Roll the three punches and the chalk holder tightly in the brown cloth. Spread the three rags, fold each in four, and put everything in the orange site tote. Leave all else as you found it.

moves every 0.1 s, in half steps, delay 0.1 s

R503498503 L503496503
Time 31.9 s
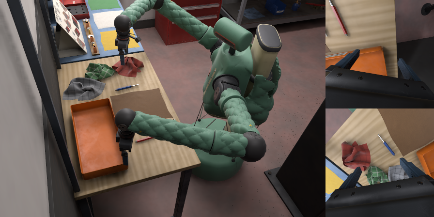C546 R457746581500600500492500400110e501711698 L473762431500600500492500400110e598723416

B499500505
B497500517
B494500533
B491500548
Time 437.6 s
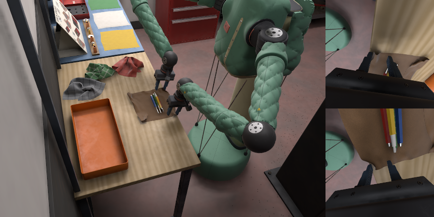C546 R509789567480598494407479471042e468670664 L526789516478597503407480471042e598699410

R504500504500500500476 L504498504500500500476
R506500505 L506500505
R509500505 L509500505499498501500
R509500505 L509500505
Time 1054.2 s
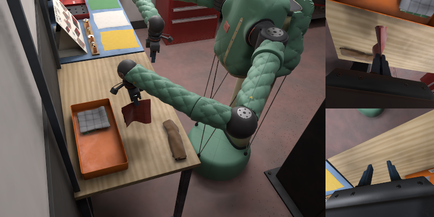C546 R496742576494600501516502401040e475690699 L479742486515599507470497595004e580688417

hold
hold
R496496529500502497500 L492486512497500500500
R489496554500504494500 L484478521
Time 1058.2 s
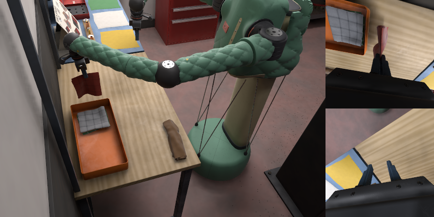C546 R472742630500600500504500400040e508687750 L409748540514599504470501595004e517689481

L504496496
hold
R503498497
hold
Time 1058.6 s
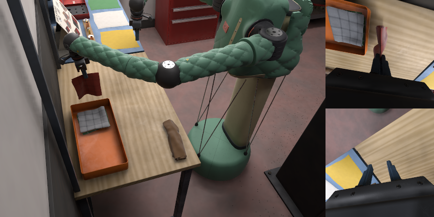C546 R472742629500600500504500400040e507687750 L409748540514599504470500595004e517689481

hold
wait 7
L503498497
L504500496501500501500
L507504490
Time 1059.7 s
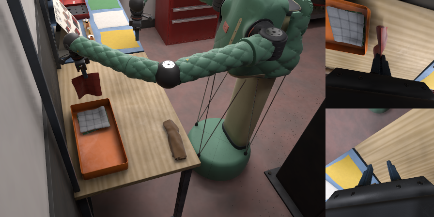C546 R472742629500600500504500400040e507687750 L409748539514599504470500595004e517689481

L509508484503500503500
L507512480
L507512480504498501500
R503496500 L509512481504500501500
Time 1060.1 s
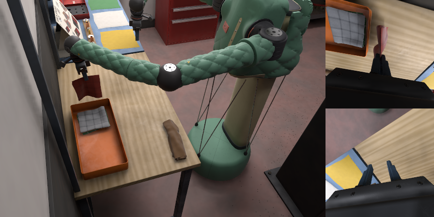C546 R472742629500600500504500400040e507687750 L410750537512599505470498595004e519691478

L510512480504500501500
L510510480506500503500e500512500
L510508477506500503500
L510506477506500503500
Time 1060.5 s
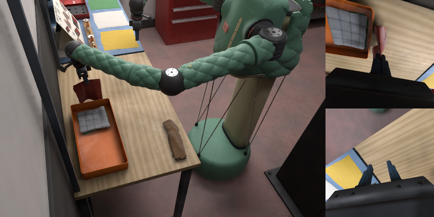C546 R472742629500600500504500400040e507687750 L411753533512599509470495595004e521693474

L510508477507500501500
L509506478509500502500
L510506480
L510508477506500503500
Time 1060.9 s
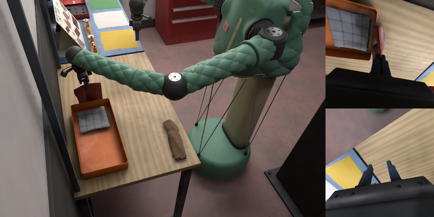C546 R472742629500600500504500400040e507686750 L413755528510599514470490595004e524695469

L510506477506500503500
L510506477507500501500
L509506478507500501500
L509508478507500504500
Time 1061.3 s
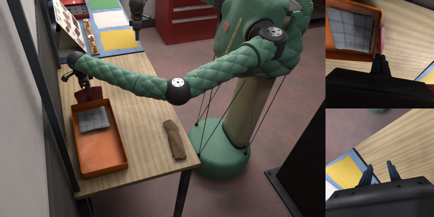C546 R472742629500600500504500400040e507686750 L414757524509598518470486594004e527698464

L512508478507500504500
L511506475506500503500
L510504477506500503500
L509504478506500503500e503512500
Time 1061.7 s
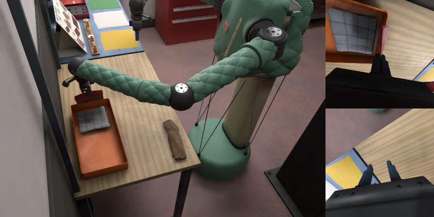C546 R472742629500600500504500400040e507686750 L416759519507597523470480593004e531701459

L509506478507500501500e501510501
L510506477507500501500
L512506478506500503500
L510506477506500503500
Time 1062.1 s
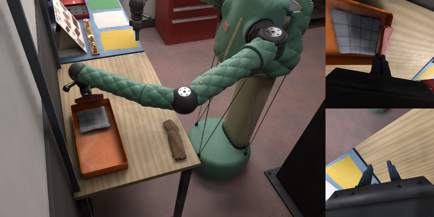C546 R472742629500600500504500400040e508686750 L417761515506596527471476592004e534702456

L509504478506500503500
L506502487
hold
hold
